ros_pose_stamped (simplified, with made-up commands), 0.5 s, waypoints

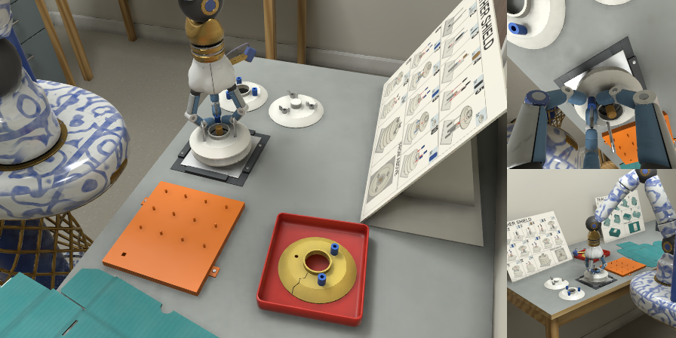R 385 178 51, 0 0 -100, 47 -88 1, 17, tips 0 -17 132, 14 8 132, -14 8 132. Base. Camera 729 -473 614, -28 67 -69, 94 34 -6
pose: {position: {x: 0.3846, y: 0.1782, z: 0.0513}, orientation: {x: 0.970, y: 0.244, z: 0.001, w: 0.002}}
gripper: {position: 0.0168}
thumb: {thumb_x: 0.0000, thumb_y: -0.0166, thumb_z: 0.1320}
index: {index_x: 0.0142, index_y: 0.0078, index_z: 0.1321}
middle: {middle_x: -0.0141, middle_y: 0.0082, middle_z: 0.1321}
base: {forward: 0.0000, left: 0.0000, turn_left: 0.000}

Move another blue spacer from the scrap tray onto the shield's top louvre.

pose: {position: {x: 0.3876, y: 0.1765, z: 0.1112}, orientation: {x: 0.969, y: 0.248, z: 0.001, w: 0.004}}
gripper: {position: 0.0172}
thumb: {thumb_x: 0.0000, thumb_y: -0.0168, thumb_z: 0.1321}
index: {index_x: 0.0138, index_y: 0.0071, index_z: 0.1325}
middle: {middle_x: -0.0144, middle_y: 0.0085, middle_z: 0.1320}
base: {forward: 0.0001, left: -0.0001, turn_left: 0.000}
